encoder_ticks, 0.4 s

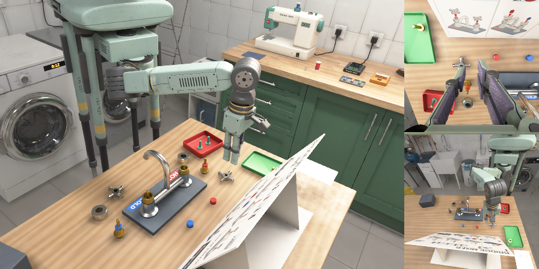R joints 38 114 -82 74 -70 104 22, 794 20 136, 1 -1 -100, 31 -95 1, 22. Torso joints 599. Base. Camera 1291 -498 681, -65 52 -56, 59 80 6
2482,3341,1113,2889,1255,3227,2298,22,599,0,0,2048

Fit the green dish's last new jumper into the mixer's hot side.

2342,3322,1068,2834,1237,3198,2366,22,599,0,0,2048
